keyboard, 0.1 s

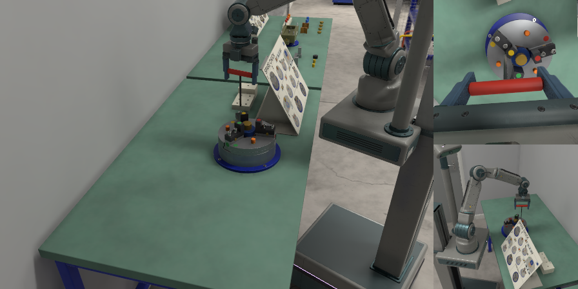R 61 557 1262, 0 100 0, 87 0 -49, 95. Base. Camera 1679, -2 55 84, 100 4 0

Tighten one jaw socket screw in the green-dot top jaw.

> a1 s4 q11 x10
